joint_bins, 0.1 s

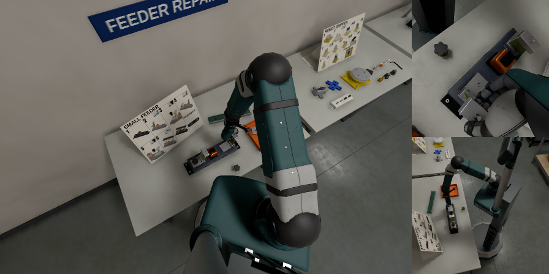R joints -30 58 109 13 -110, 449 180 999, 47 -38 -80, -61 51 -60, 25, tips 15 26 124, 22 65 125, 4 66 125. Torso joints 936. Base. Head 19 65. Camera -2 193 1866, 41 14 -90, 32 -95 0

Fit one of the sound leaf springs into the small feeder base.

129 127 132 122 131 26 128 128 128 128 128 128 128 128 128 128 128 128 128 128 128
